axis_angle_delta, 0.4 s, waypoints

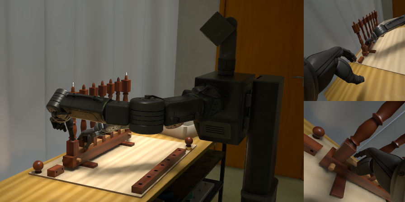R 664 3 98, 26 -7 -96, 95 -14 26, 7, tips 14 42 101, 20 88 105, 5 34 54, -9 33 54, -18 33 50. L 495 361 276, -1 -39 -92, -77 59 -24, 54, tips 13 -6 105, 20 -72 106, 5 -72 105, -8 -34 55, -18 -33 50. Base. Camera -300 1483 658, 39 -90 -19, -91 -41 4

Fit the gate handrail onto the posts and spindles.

right position: -5.4 0.2 1.3; rotation: -0.04 0.10 0.99 0.3; gripper: 0.9; thumb: 0.0 0.0 0.0; index: -0.1 0.5 -0.2; middle: 0.0 -0.1 0.0; ring: 0.0 0.0 0.0; little: 0.1 0.0 0.0
left position: 0.0 0.0 0.0; rotation: 0.97 -0.26 0.04 0.1; gripper: 5.5; thumb: 0.0 0.0 0.0; index: 0.0 0.0 0.0; middle: 0.0 0.0 0.0; ring: 0.0 0.0 0.0; little: 0.0 0.0 0.0
base: 0.0 0.0 0.0
